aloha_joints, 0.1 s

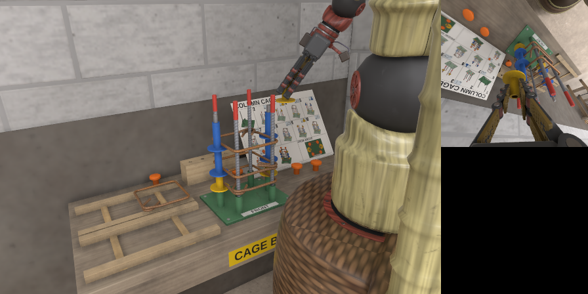R joints 65 -9 43 96 44 53 -111, 383 -380 350, 54 16 -83, -30 95 -1, 20. Torso joints 223. Base. Camera -25 481 518, 58 -74 -35, -80 -60 -5
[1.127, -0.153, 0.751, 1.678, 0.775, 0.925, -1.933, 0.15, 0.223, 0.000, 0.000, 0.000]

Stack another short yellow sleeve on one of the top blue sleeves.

[1.047, -0.214, 0.723, 1.721, 0.779, 0.909, -1.813, 0.00, 0.223, 0.000, 0.000, 0.000]
